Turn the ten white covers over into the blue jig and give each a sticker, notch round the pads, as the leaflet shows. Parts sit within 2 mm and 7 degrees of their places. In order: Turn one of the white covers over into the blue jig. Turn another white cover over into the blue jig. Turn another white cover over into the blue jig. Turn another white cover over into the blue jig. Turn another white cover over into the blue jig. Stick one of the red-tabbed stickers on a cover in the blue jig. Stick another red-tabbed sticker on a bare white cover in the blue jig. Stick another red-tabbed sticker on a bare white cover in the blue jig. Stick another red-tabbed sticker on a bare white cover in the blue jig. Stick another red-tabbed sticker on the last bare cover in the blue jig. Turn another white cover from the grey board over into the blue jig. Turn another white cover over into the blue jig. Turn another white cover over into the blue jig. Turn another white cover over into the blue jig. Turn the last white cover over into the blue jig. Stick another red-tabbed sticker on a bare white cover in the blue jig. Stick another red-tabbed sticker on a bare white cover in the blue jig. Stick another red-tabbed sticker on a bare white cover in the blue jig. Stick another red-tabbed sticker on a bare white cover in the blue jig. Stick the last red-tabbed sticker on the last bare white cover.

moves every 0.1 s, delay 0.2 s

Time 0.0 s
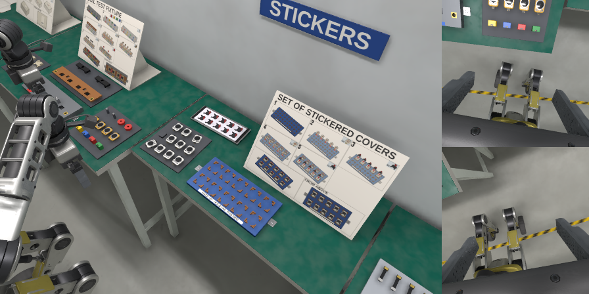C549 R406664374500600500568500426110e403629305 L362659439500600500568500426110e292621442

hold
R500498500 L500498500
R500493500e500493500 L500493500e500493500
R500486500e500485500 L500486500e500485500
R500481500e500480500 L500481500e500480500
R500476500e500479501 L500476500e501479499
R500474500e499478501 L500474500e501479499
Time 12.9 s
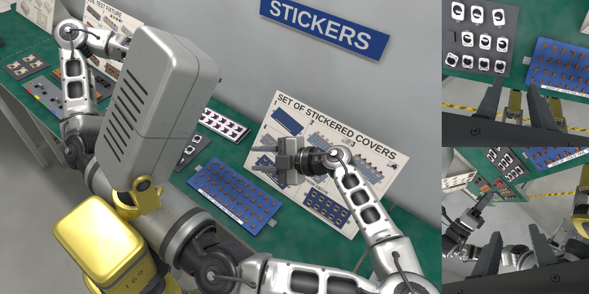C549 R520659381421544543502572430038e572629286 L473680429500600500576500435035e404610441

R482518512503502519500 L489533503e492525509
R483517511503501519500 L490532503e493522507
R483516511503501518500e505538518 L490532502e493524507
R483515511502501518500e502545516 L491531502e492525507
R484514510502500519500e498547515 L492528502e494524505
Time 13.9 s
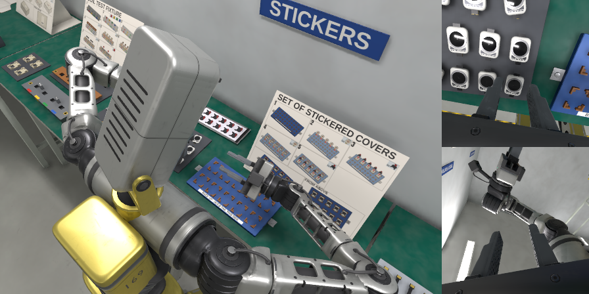C549 R502676393414480547452561437038e575666303 L463713431500600500575500434035e398634448

hold
hold
hold
L502504499
L503508498500499500500
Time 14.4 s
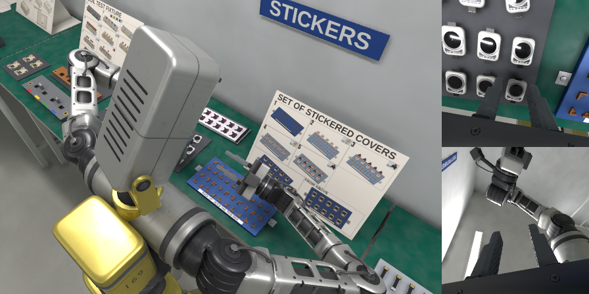C549 R500676394416472546446558438038e573672305 L463717431500600500575500434035e398636449

L502509498
L500509499e499508502
L500507500e499511501
L500505501
hold
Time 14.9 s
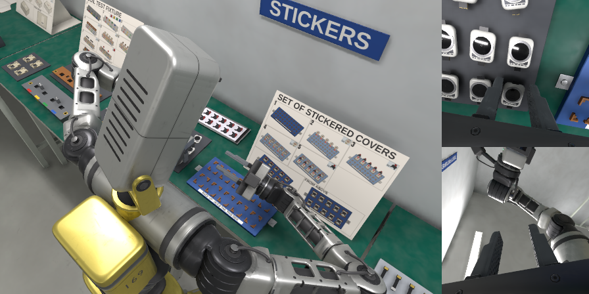C549 R500676394416472546447558438038e573672305 L464721430500600500576500435035e400638450

hold
L500500500500500500492
hold
hold
hold
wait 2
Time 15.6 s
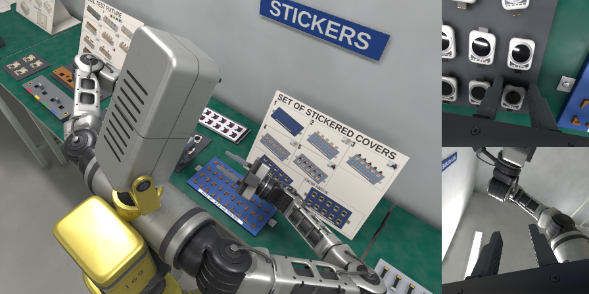C549 R500676394416472546447558438038e573672305 L464722431500600500576500435033e400640450

L500499500500500499500
L500493500498498498500
L501486499496497496500
L502483498494494493500
L504483496491492491500
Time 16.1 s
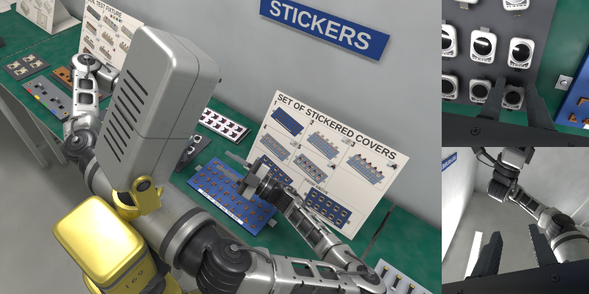C549 R500676394416472546447558438038e573672305 L464719431502600498577497436029e398640449

L507482494489491490500
L509482492488491489500
L510482490487491489500
L511482489487490490500
L512482489486490490500
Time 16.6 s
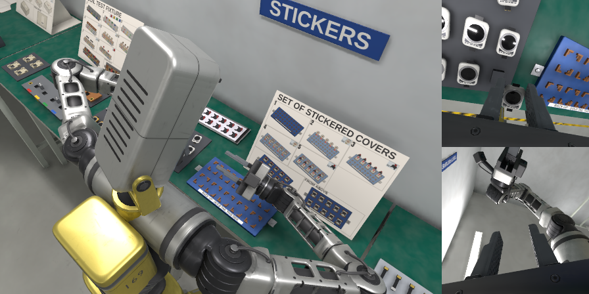C549 R500676394416472546447558438038e573672305 L467710427522596481583472452029e386641445

L513482488486491490500
L514483488486492491500
L514483487485492492500
L515483487484492492500
L515484487484493491500
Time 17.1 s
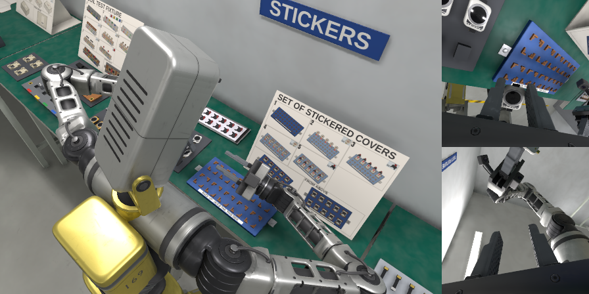C549 R500676394416472546447558438038e573672305 L474700421543582463582447477029e380643442

L515485487484493492500
L515485486484493492500
L515485486483494492500
L515485486483495493500
L515487486483495493500
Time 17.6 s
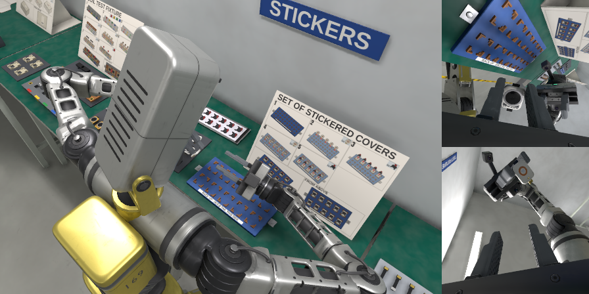C549 R500676394416472546447558438038e573672305 L483691413561560448573432507029e378645441

L515487486483495493500
L514488487483496494500e507504505
L514489488482497494500
L514490488482497493500
R500500500 L512491488482497494500
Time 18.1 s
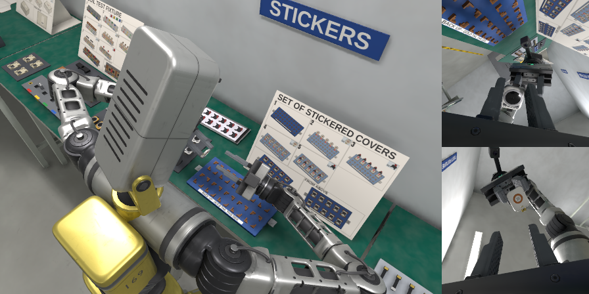C549 R500676394416472546447558438038e573672305 L491684406571533438563431536029e381648443

L511493490483498495500
L509495492485499495500
L506497494488500496500
L504498496491500497500
hold
